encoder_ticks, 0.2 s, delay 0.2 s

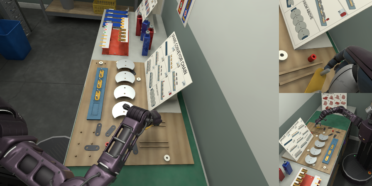R joints 120 85 -112 97 76 -65 28, 476 -459 931, 0 -1 -100, 97 -24 1, 32, tips 13 8 105, 12 69 105, 5 38 54, -8 35 49, -18 34 44. Torso joints 544. Base. Camera 177 -561 1527, 53 32 -78, 63 -77 11
3418,3019,774,3154,2914,1312,2368,32,13,8,105,12,69,105,5,38,54,-8,35,49,-18,34,44,544,0,0,2048

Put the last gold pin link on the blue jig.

3409,3045,816,3323,2977,1297,2304,17,13,16,104,13,61,105,5,38,54,-8,35,49,-18,34,44,544,0,0,2048
